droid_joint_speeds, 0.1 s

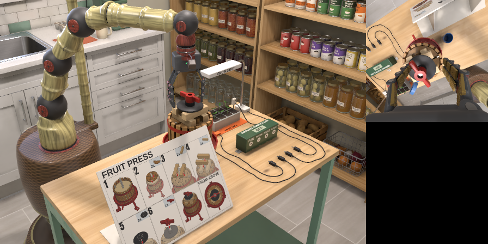R joints -25 19 11 61 0 89 -129, 609 271 310, 0 0 -100, -44 -90 0, 92. Torso joints 13. Base. Camera 1558 -582 948, -65 57 -50, 66 75 -1

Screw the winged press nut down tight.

[-0.14, 0.03, -0.02, -0.04, 0.00, 0.04, 0.14, 0.30, 0.000, 0.000, 0.000, 0.00]
